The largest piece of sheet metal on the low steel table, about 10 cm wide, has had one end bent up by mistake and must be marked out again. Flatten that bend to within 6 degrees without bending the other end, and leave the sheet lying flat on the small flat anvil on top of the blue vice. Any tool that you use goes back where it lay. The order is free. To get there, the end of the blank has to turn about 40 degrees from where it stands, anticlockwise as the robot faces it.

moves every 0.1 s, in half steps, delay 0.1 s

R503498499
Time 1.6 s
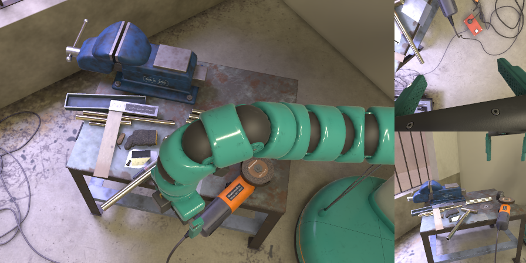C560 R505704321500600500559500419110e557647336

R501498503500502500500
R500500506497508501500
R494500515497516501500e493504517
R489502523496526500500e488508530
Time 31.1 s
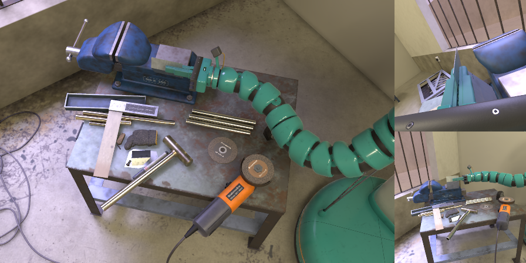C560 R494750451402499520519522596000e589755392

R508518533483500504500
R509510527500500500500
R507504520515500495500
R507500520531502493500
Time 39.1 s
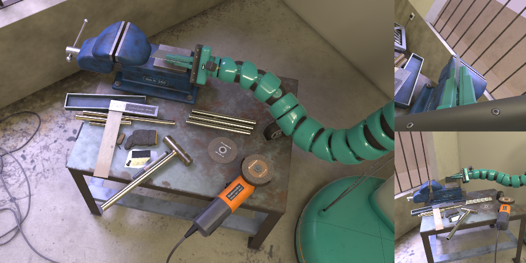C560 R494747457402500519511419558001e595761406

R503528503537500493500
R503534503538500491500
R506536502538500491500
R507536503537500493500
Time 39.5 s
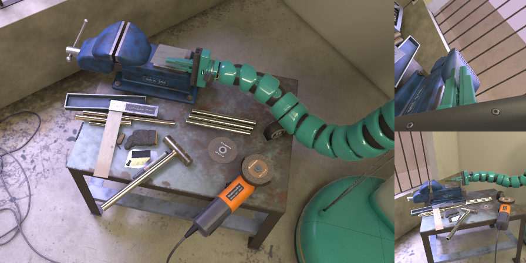C560 R494753458402500519506406534001e598764410

R506538500537500493500
R506540500535500492500
R504538500528500494500
R504532501521500495500
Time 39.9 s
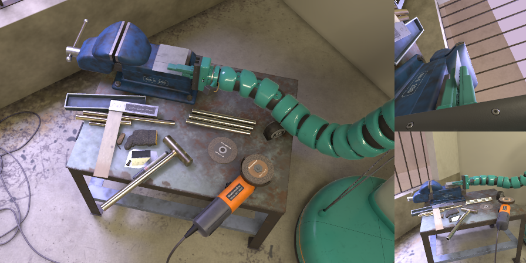C560 R495763458402500519501400507001e601767411

R502524501
R502520501504500500500
R503516499
R503510499
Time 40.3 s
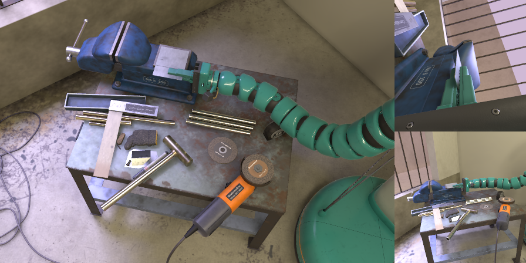C560 R495767459402500519501400501001e601768411

R501502498501500498500
hold
hold
hold
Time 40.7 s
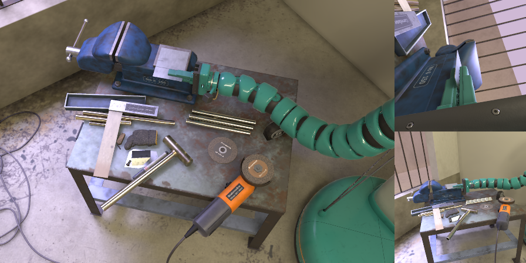C560 R495768458402500519500400501001e601768410

R502498501500500500515
hold
hold
hold
R501498498
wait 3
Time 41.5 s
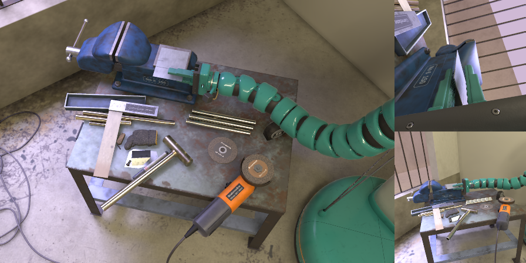C560 R495768459402500519500400501016e601768410

R500498489499502502500
R497498480499504502500
R491498462500508500500
R489496453500510500500
R488494450502508501500
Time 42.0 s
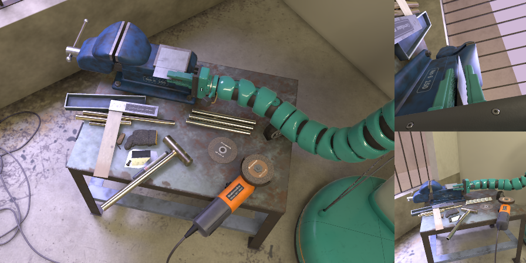C560 R494768455402500522500400501016e601769406

R492490460502508501500
R495486474
R499482491
R504486510
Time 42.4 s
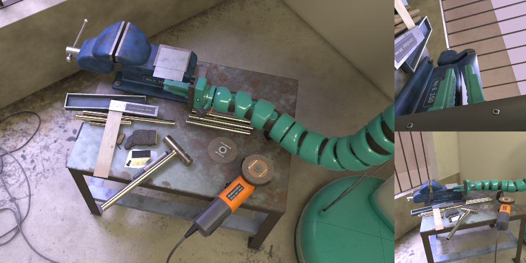C560 R492767446404500526500400500016e600770397

R508492524
R507494531
R507496531
R508498529
